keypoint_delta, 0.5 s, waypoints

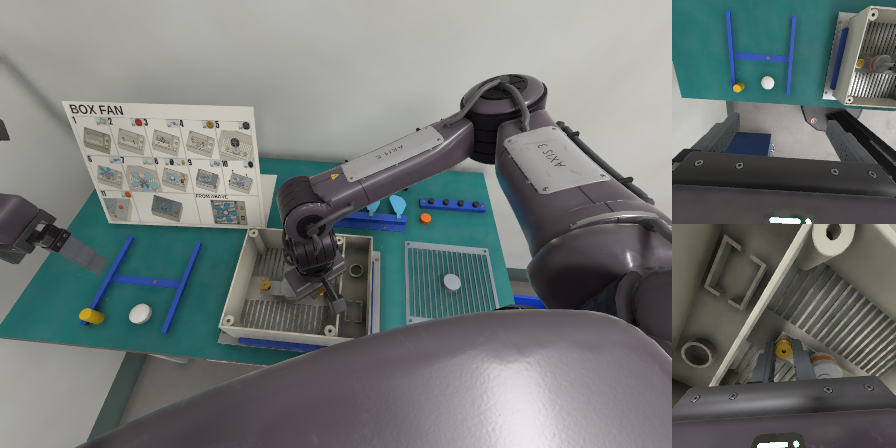R -37 609 214, 0 100 0, -83 0 -55, 21. L -380 352 166, 0 100 1, 99 0 -11, 110. Base. Camera 650, 0 85 53, 100 0 0

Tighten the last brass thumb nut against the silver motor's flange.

R500500500512501507486500494 L500500500 B500500500
